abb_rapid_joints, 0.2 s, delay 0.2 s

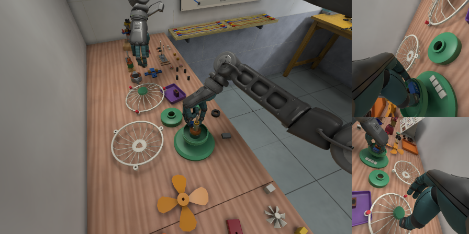R joints 40 73 -60 99 105 -49 -55, 480 -338 199, 0 0 -100, 43 90 0, 54, tips 15 12 125, 24 82 125, 6 81 125, -10 40 66. L joints 24 10 -77 97 -18 -92 52, 386 -32 90, 10 38 -92, -97 25 0, 13, tips 16 -26 124, 16 -64 125, 7 -45 62, -10 -43 56. Torso joints 485. Base. Camera 568 296 560, -21 -61 -76, -94 34 -1
T_ROB_R: MoveAbsJ [40.2,72.9,-59.6,98.7,105.1,-49.1,-55.4], vmax, fine, tool0;
T_ROB_R: g_MoveTo 54.1;
T_ROB_R: Set_thumb [14.8,12.4,124.7];
T_ROB_R: Set_index [23.7,81.5,125.0];
T_ROB_R: Set_middle [5.9,81.3,125.3];
T_ROB_R: Set_ring [-9.8,40.5,66.1];
T_ROB_L: MoveAbsJ [23.6,9.8,-76.6,97.4,-17.8,-92.3,52.2], vmax, fine, tool0;
T_ROB_L: g_MoveTo 12.8;
T_ROB_L: Set_thumb [16.3,-26.4,123.9];
T_ROB_L: Set_index [15.6,-63.9,125.3];
T_ROB_L: Set_middle [6.6,-44.6,62.3];
T_ROB_L: Set_ring [-10.0,-43.1,56.1];
Set_torso [484.5];
Set_base [0.0,0.0,0.0];

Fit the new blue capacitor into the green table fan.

T_ROB_R: MoveAbsJ [40.2,72.9,-59.6,98.6,105.1,-49.1,-55.5], vmax, fine, tool0;
T_ROB_R: Set_thumb [14.5,12.2,124.8];
T_ROB_R: Set_index [23.7,81.6,125.0];
T_ROB_R: Set_middle [5.9,81.2,125.3];
T_ROB_R: Set_ring [-9.8,39.9,65.5];
T_ROB_L: MoveAbsJ [23.3,9.4,-76.8,96.0,-18.1,-91.3,52.8], vmax, fine, tool0;
T_ROB_L: g_MoveTo 0.0;
T_ROB_L: Set_thumb [18.6,-51.1,115.5];
T_ROB_L: Set_index [18.7,-41.4,116.4];
T_ROB_L: Set_ring [-10.0,-43.2,56.1];
Set_base [0.2,0.1,0.0];
